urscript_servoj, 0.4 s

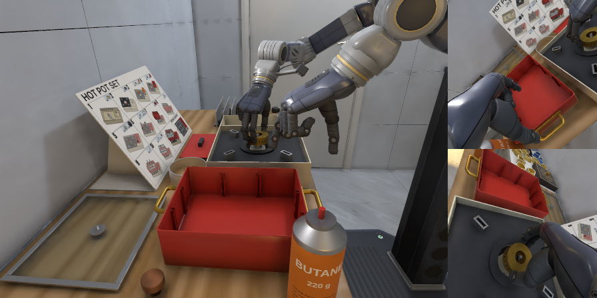R joints 13 60 -77 77 55 -58 5, 519 83 102, -1 0 -100, 57 82 0, 48, tips 15 14 124, 24 77 125, 6 77 125, -10 42 56, -22 42 51. L joints 85 61 -74 107 66 -75 -2, 459 349 191, 0 0 -100, -97 26 0, 60, tips 15 5 124, 15 -98 126, 6 -43 74, -10 -41 66, -21 -39 60. Torso joints 609. Base. Camera 573 788 399, 6 -90 -43, -100 -4 -5
servoj([0.2191, 1.0482, -1.3354, 1.3404, 0.9651, -1.0106, 0.0806]) # right
rq_move(127) # right
set_thumb([0.015, 0.014, 0.124]) # right
set_index([0.024, 0.077, 0.125]) # right
set_middle([0.006, 0.077, 0.125]) # right
set_ring([-0.010, 0.042, 0.056]) # right
set_little([-0.022, 0.042, 0.051]) # right
servoj([1.4791, 1.0662, -1.2865, 1.8631, 1.1588, -1.3024, -0.0366]) # left
rq_move(94) # left
set_thumb([0.015, 0.005, 0.124]) # left
set_index([0.015, -0.098, 0.126]) # left
set_middle([0.006, -0.043, 0.074]) # left
set_ring([-0.010, -0.041, 0.066]) # left
set_little([-0.021, -0.039, 0.060]) # left
set_torso([0.609])
set_base([0.000, 0.000, 0.0000])

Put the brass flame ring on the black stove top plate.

servoj([0.2241, 1.0279, -1.3675, 1.3178, 0.9583, -0.9661, 0.0730]) # right
rq_move(166) # right
set_thumb([0.016, 0.036, 0.120]) # right
set_index([0.023, 0.065, 0.123]) # right
set_middle([0.006, 0.066, 0.122]) # right
set_ring([-0.010, 0.042, 0.057]) # right
set_little([-0.021, 0.041, 0.051]) # right
servoj([1.4799, 1.0643, -1.2886, 1.8638, 1.1565, -1.3012, -0.0366]) # left
rq_move(95) # left
set_thumb([0.015, 0.004, 0.124]) # left
set_middle([0.006, -0.043, 0.073]) # left
set_torso([0.610])
set_base([0.000, 0.000, 0.0003])
